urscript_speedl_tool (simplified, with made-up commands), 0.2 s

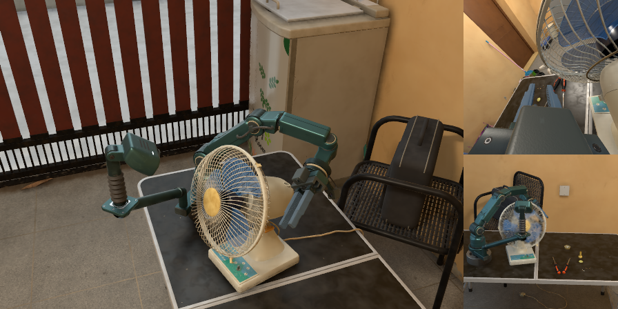R 130 696 780, -49 35 -80, -52 62 59, 24. Camera 947, 0 55 84, 100 0 0

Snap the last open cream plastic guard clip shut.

speedl(in_tool([-0.081, 0.142, 0.210, -0.53, 0.17, -0.06]), a=5)
rq_move(178)
